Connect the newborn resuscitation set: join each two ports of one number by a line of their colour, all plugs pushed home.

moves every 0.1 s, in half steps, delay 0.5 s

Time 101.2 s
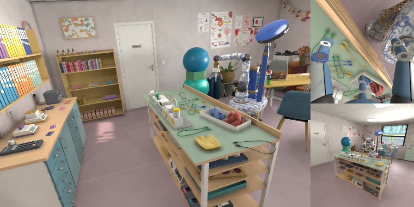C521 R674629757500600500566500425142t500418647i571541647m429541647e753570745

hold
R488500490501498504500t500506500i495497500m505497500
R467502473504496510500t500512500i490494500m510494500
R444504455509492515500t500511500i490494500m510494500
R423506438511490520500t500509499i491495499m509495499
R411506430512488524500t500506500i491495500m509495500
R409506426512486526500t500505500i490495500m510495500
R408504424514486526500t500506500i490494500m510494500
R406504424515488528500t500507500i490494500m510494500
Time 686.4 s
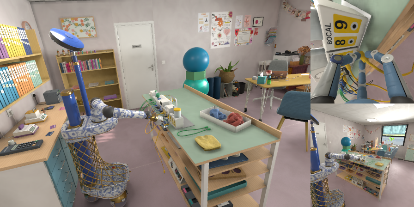C521 R510685603566561544432574500014t500487645i515507646m486507646e398622547

Ri490499496
hold
hold
Ri491499496
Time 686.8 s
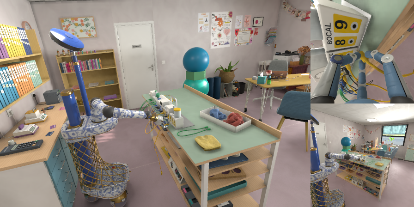C521 R510685603566561544432574500014t500487645i515507646m486507646e398622547

hold
hold
Ri490498496
hold
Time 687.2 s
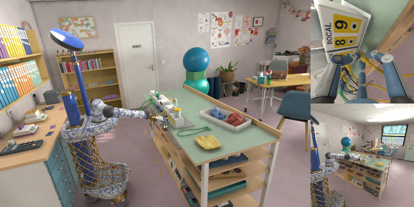C521 R510685603566561544432574500014t500488645i515508646m486507646e398622547

hold
hold
hold
hold
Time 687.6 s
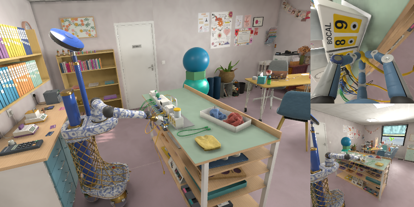C521 R510685603566561544432574500014t500488645i515508646m486507646e398622547

hold
hold
hold
R502494500489502498500
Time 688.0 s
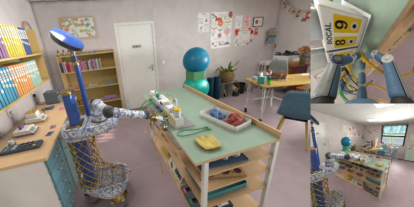C521 R510685603566561544432574500014t500488645i515508646m486507646e398622547

R502488498477502494500e521412529
R500486498468502491500e526394544
R500490500466502491500e520428537
R502492502463502494500e513480518
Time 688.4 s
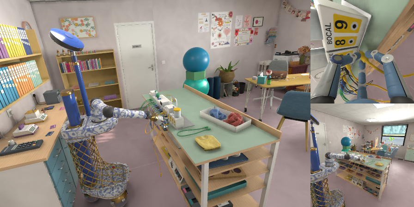C521 R510685603566561544432574500014t500488645i515508646m486507646e398622547

R508494501456504493500e514502512
R512492500456504493500t501500500e519498519
R511494502464502494500t501500500
R507498503475502498500t501500500
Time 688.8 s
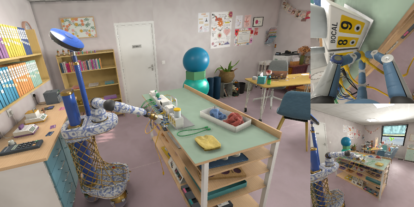C521 R510684603568563536435575492014t500488645i515508646m486507646e402607553

R502500502488502500500t501500500
Rt501500500
Rt501500500
Rt501500500
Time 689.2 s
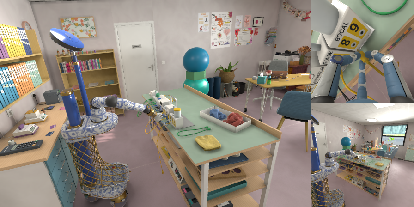C521 R512683602573567513439572468014t500488645i515508646m486507646e405605557

Rt501500500
Rt501500500
hold
hold
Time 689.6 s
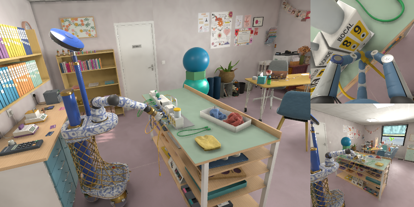C521 R513683603574568504439569461014t500488645i515508646m486507646e407604560

hold
hold
hold
hold
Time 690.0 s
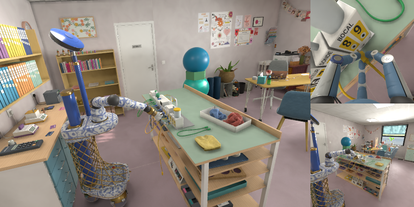C521 R513683603574568504439569461014t500488645i515508646m486507646e407604560

hold
R509500505498496502500t501503499i486495493m513497494
R519500507499494504500t501504498i485494492m514496493
R519500507499496504500t501504498m515496493
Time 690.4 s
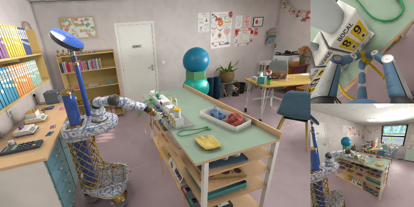C521 R513683603574568504439569461014t500488645i515508646m486507646e407604560

R515500506t501503498i485495492
R511498504500500498500t501503498
R511498502503498495500
R510498500517498495500t501503499
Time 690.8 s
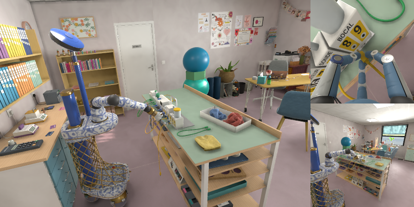C521 R513683603573568505439569461014t500488645i515508646m486507646e408603561

R510500498532498497500t501502499
R510500498538498500500t501502499i486495493e486518478
R510498498537498502500t501502499e492506489
R506498499524498500500t501502499e498498498
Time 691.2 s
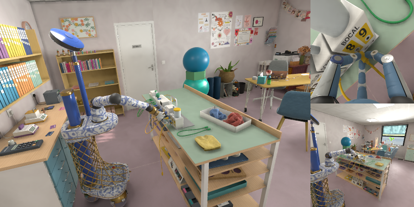C521 R517683604572569506439567459013t500489644i514508646m486507646e411603564

Rt501501499
hold
Rt501501500
Rt501501500m515495492
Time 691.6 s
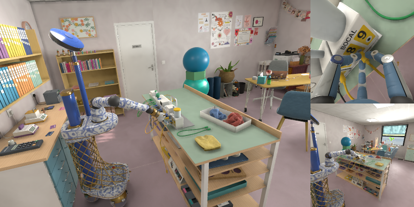C521 R518683604573566518441575469012t500489644i514508646m486508646e409606560

Rt501500500
Rt501500500
Rt501500500
Rt501500500
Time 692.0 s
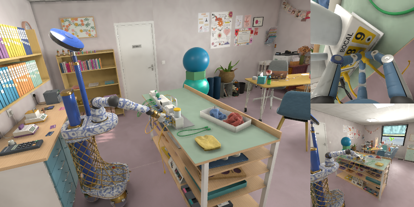C521 R519683604573563527441578480012t500490643i514509646m486508646e408606560

Rt501500500
Rt501500500
Rt501500500
R502500502i492497496m509497496
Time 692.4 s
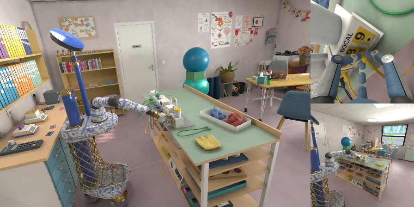C521 R519683604573563527441578480012t500490643i514509646m486508646e408606560

R500500502501500496500i499500500m501500500
R498500502503502493500t500499500i501500500m499500500
R498500500505502491500t500498500i501500500m499501500
R498502500504502489500t500497500i501501499m499501499
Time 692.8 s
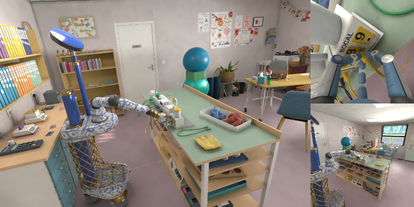C521 R519683604573563527441578480012t500490643i514509646m486508646e408606560

R498504498504502487500t500497500i501501499m498501499
R495506497506502485500t500496501i503502500m497502500
R493510497506502485500t500497500
R491508497504504487500t500499503i498499501m502499501
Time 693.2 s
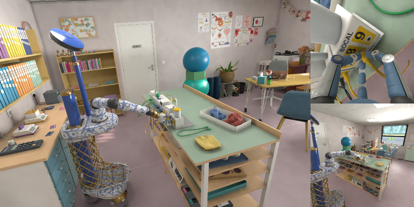C521 R519683604574561527442579480014t500490643i516509646m485508646e406610557

R495504497504502487500t500499503
R498502498504502489500t500500502
Rt500504500i496497500m504498500
Rt500505500i496497500m500499500
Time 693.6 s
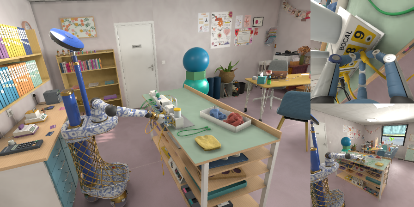C521 R519683604580553528450585484020t500486644i518511646m483510645e402624550

Rt500503500i496497500m499500500
R502500500498500502500t500504498i495497497m506496497
R504498501496500511500t500514492i483490489m520489489
R504496501496500513500t500519488i477487483m526485482
